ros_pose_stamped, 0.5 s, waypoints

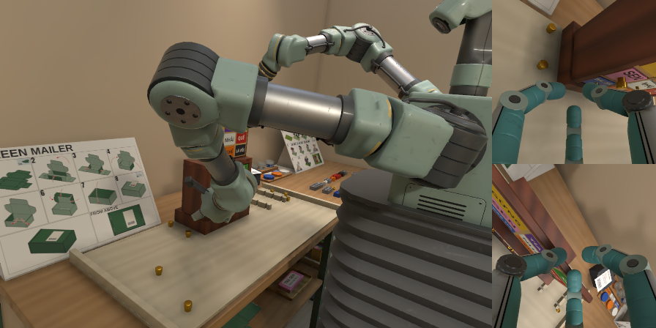R 614 -26 386, 65 0 -76, 38 -87 32, 21, tips 0 -18 146, 17 9 146, -17 10 146. L 540 149 116, 70 -44 -56, 40 -41 82, 23, tips 0 19 146, 17 -10 146, -17 -10 146. Base. Camera 14 739 456, 56 -80 -24, -80 -59 9
right_pose: {position: {x: 0.6138, y: -0.0259, z: 0.3861}, orientation: {x: 0.907, y: 0.240, z: 0.334, w: 0.089}}
right_gripper: {position: 0.0214}
right_thumb: {thumb_x: 0.0000, thumb_y: -0.0176, thumb_z: 0.1457}
right_index: {index_x: 0.0166, index_y: 0.0092, index_z: 0.1462}
right_middle: {middle_x: -0.0167, middle_y: 0.0101, middle_z: 0.1461}
left_pose: {position: {x: 0.5396, y: 0.1494, z: 0.1163}, orientation: {x: 0.799, y: 0.377, z: 0.254, w: 0.393}}
left_gripper: {position: 0.0229}
left_thumb: {thumb_x: 0.0000, thumb_y: 0.0192, thumb_z: 0.1463}
left_index: {index_x: 0.0169, index_y: -0.0097, index_z: 0.1463}
left_middle: {middle_x: -0.0171, middle_y: -0.0099, middle_z: 0.1465}
base: {forward: 0.0000, left: 0.0000, turn_left: 0.000}

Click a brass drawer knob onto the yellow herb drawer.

right_pose: {position: {x: 0.6142, y: -0.0253, z: 0.3804}, orientation: {x: 0.908, y: 0.242, z: 0.330, w: 0.089}}
right_gripper: {position: 0.0309}
right_thumb: {thumb_x: 0.0000, thumb_y: -0.0288, thumb_z: 0.1498}
right_index: {index_x: 0.0170, index_y: 0.0092, index_z: 0.1463}
right_middle: {middle_x: -0.0201, middle_y: 0.0098, middle_z: 0.1468}
left_pose: {position: {x: 0.5505, y: 0.1677, z: 0.1162}, orientation: {x: 0.846, y: 0.428, z: 0.140, w: 0.286}}
left_gripper: {position: 0.0236}
left_thumb: {thumb_x: 0.0000, thumb_y: 0.0195, thumb_z: 0.1464}
left_index: {index_x: 0.0170, index_y: -0.0101, index_z: 0.1466}
left_middle: {middle_x: -0.0174, middle_y: -0.0101, middle_z: 0.1466}
